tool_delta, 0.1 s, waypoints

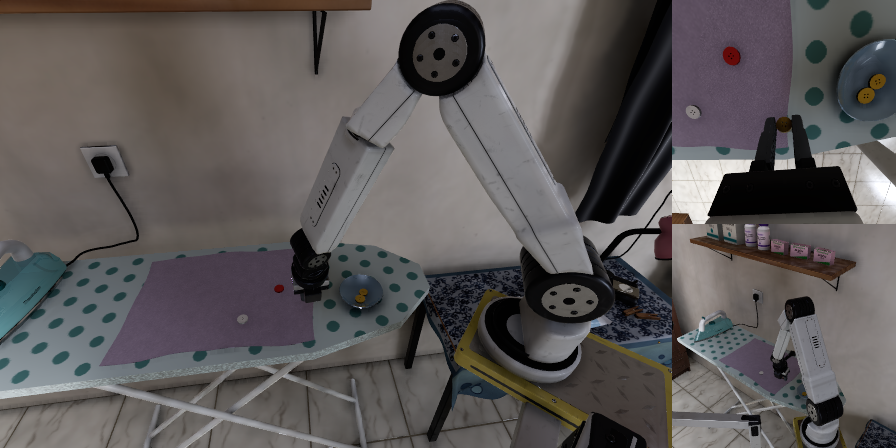R -56 537 469, -7 95 30, 98 0 22, 17. Camera 1461, 0 60 80, 100 0 0

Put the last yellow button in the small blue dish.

R522587513492499525498
